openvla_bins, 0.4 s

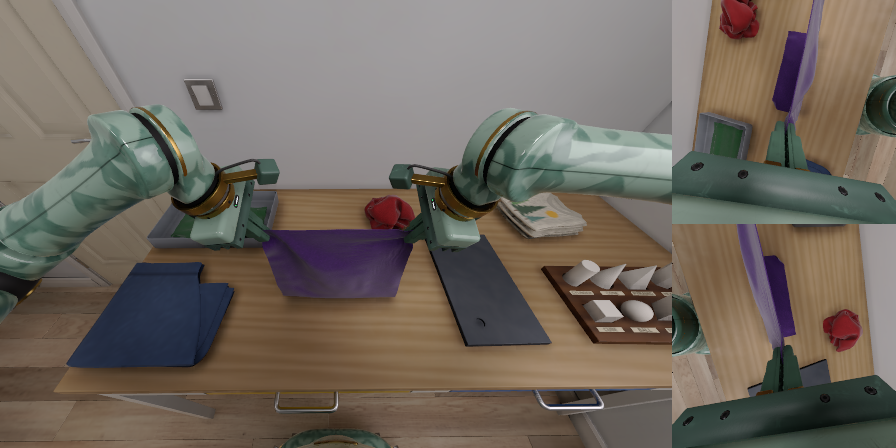R 135 20 414, -20 42 88, -1 -90 43, 2. L -131 17 410, 24 42 87, 0 90 -43, 2. Base. Head 0 46. Camera 598, 0 -70 -72

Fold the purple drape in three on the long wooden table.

128 125 161 121 128 128 5 127 126 160 121 128 129 4 128 128 128 128 128
